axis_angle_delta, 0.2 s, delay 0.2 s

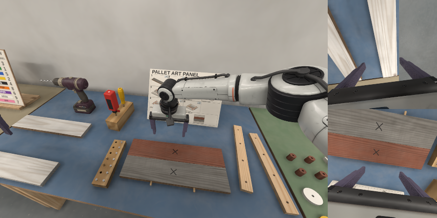R 563 -25 85, 13 -3 -99, 13 99 -1, 128. L 474 718 111, 5 27 -96, -98 18 0, 128. Base. Head 0 40. Camera 158 0 574, 76 0 -65, 0 -100 0

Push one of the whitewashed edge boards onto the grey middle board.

right position: -0.2 0.0 0.1; rotation: -0.01 -1.00 0.01 0.1
left position: -0.1 0.0 0.1; rotation: -0.03 -1.00 -0.09 0.1
base: -2.7 0.0 0.2
head: -0.1 0.0
